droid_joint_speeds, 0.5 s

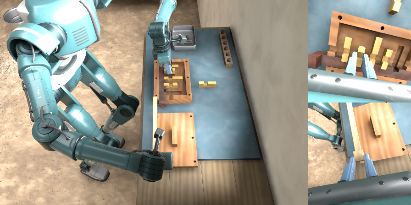R joints 77 51 -77 56 -64 98 -104, 511 -345 890, -21 55 -81, 94 34 -1, 23. L joints 74 30 -83 113 66 -97 100, 417 86 860, 18 7 -98, 33 -94 -1, 15. Torso joints 341. Base. Camera 714 -782 1756, -25 58 -77, 94 34 -5

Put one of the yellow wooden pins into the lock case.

[0.00, 0.00, 0.00, 0.00, 0.00, 0.00, 0.00, 0.93, -0.04, 0.00, -0.02, -0.03, -0.03, 0.04, -0.02, 0.94, 0.000, 0.000, 0.000, 0.000]
